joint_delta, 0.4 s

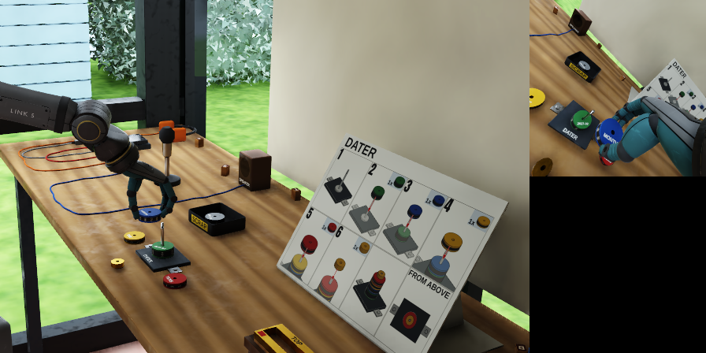R joints 64 -8 28 111 17 41 -22, 420 -201 923, 0 0 -100, 92 -39 0, 36, tips 13 14 105, 20 63 106, 6 62 105. Torso joints 370. Base. Camera -360 -1284 1459, 67 67 -33, 71 -70 4

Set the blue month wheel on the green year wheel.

R472578571461367452662485t501514498i499493499m500493498 B500500500
